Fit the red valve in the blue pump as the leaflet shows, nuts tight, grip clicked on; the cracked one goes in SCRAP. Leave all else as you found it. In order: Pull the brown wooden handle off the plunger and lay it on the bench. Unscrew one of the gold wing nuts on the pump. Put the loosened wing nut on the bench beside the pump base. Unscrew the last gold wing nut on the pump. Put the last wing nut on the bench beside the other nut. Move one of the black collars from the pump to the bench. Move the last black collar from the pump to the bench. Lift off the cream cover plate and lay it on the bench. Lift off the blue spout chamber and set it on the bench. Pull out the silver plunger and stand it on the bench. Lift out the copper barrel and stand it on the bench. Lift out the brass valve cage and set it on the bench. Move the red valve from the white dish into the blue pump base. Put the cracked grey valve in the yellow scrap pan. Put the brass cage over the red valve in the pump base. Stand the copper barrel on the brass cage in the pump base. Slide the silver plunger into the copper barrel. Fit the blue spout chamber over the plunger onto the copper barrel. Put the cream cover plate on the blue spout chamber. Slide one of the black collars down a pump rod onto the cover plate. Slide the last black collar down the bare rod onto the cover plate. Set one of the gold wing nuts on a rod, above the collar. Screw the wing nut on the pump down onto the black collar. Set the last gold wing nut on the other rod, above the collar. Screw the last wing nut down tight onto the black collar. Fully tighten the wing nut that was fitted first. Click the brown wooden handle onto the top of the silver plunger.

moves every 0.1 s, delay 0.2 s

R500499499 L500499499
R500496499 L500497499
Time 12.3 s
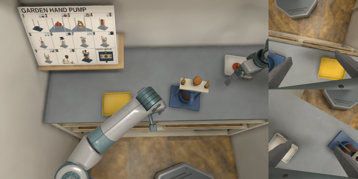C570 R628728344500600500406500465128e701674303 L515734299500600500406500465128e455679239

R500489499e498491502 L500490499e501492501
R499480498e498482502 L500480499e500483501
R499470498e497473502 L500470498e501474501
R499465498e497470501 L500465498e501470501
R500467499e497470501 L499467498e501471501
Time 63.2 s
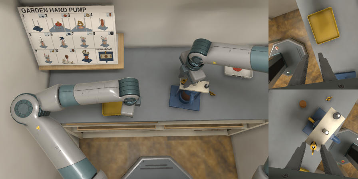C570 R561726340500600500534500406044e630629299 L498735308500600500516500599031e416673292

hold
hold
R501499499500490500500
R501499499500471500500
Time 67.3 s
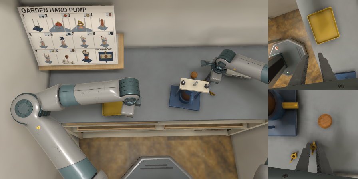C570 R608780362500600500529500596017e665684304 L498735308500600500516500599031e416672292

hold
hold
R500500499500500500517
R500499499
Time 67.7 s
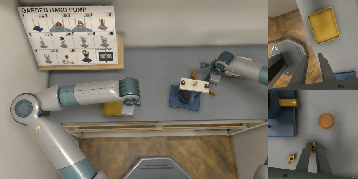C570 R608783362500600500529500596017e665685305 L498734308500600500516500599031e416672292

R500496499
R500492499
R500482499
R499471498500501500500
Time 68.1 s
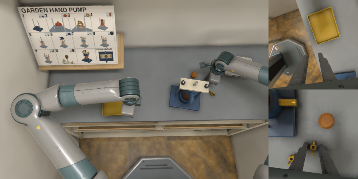C570 R608783362500600500529500596034e665685305 L498735308500600500516500599031e416673292

R497458496500504500500
R495449492500508500500e501473496
R491440488500512500500e501467494
R489435484499515500500e500463493
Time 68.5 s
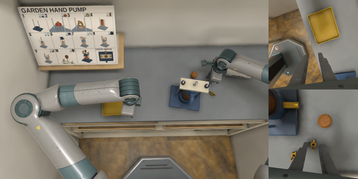C570 R608776362500600500530500595034e666682304 L498735308500600500516500599031e416672292

R488432482499518500500
R487431481499519500500
R487431481500519500500
R486431481500519500500
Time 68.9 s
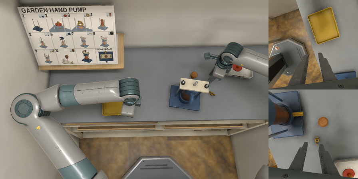C570 R605757358500600500543500590034e667671301 L498734308500600500516500599031e416672292

R485433478500519500500e493462490
R481437474499519500500
R475452465499519500500
R470469458499519500500
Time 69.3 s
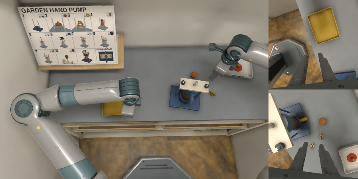C570 R601735352499600501562500579034e667659297 L498735308500600500516500599031e416672292

R471489459499516500500
R476501466499513500500
R485505479
hold
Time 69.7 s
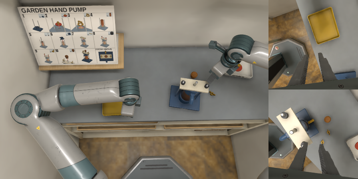C570 R592723341500600501576500565034e664650295 L498734308500600500516500599031e416673292

hold
hold
R500499498500500500500
hold
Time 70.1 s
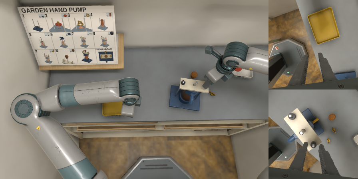C570 R589724336500600500581500559034e663649295 L498735308500600500516500599031e416673292

hold
R501508499
R501516499
R501519499
R501515499e499505504
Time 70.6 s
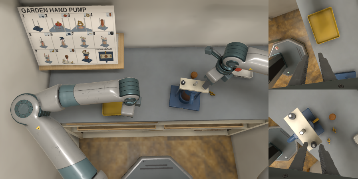C570 R589725336500600500581500559034e663649295 L498734308500600500516500599031e416673292

R500509499
hold
hold
hold
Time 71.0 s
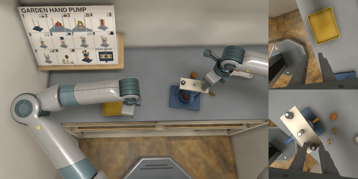C570 R589730336500600500581500559034e664651296 L498734308500600500516500599031e416672292

R500500499500500500474
hold
hold
hold
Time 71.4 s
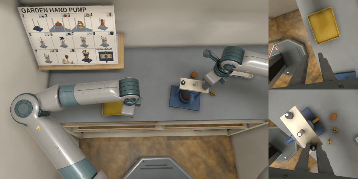C570 R589731336500600500581500559019e663651296 L498735308500600500516500599031e416672292

R500498499
R500492499
R500484499
R500476499
R500473498
R500479498
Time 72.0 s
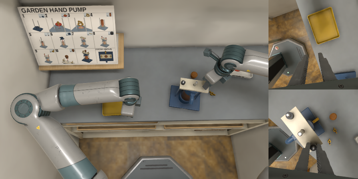C570 R589728336500600500581500559019e663650296 L498735308500600500516500599031e416672292

hold
hold
hold
hold
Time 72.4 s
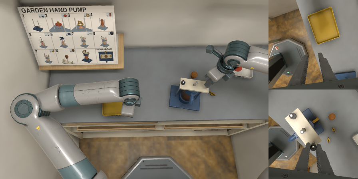C570 R589722335500600500581500559019e663648294 L498734308500600500516500599031e416672292

hold
R513497495500502500500
R526499491500504500500
R535514488500506500500
R537534487500507500500e530520485
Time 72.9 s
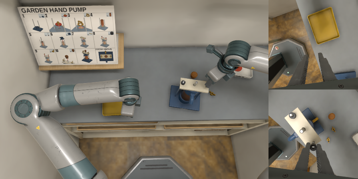C570 R590722335500600500581500559019e664647294 L498735308500600500516500599031e416672292

R533553489500508500500e526528491
R527564490500509500500e522531495
R523568491500509500500e518534499
R521569492500509500500e516535500
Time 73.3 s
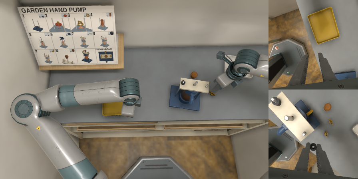C570 R601733332500600500585500552019e673653289 L499734308500600500516500599031e416673292

R520570492500509500500e514536501
R520570492501509500500e512537501
R520569492501509500500e510536501
R519566492501509500500
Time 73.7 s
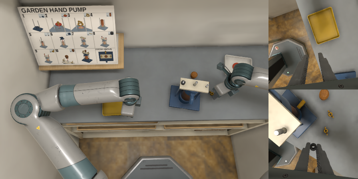C570 R608755330500600499590500543019e679663289 L498735308500600500516500599031e416673292

R515557494
R510547495500504500500
R505534497
R502523498
